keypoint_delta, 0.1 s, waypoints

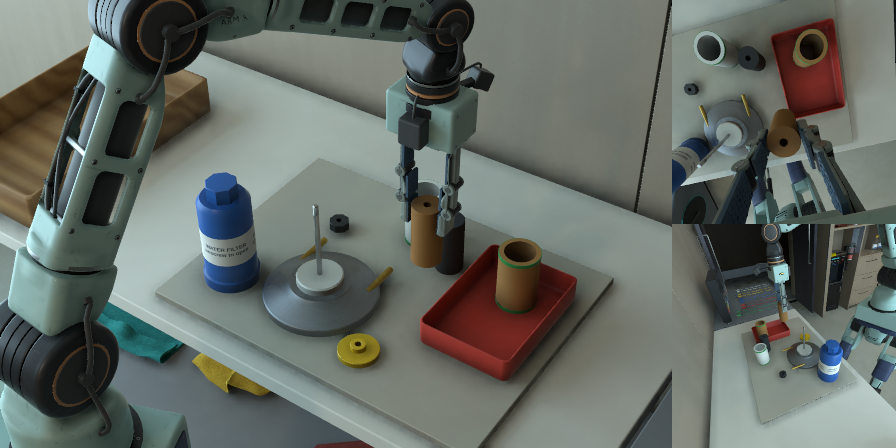R 83 900 1121, -2 100 -1, 81 1 -58, 41. Base. Camera 1116, -2 63 77, 100 4 0

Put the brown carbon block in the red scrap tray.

R524518488507500497497500503 B500500500
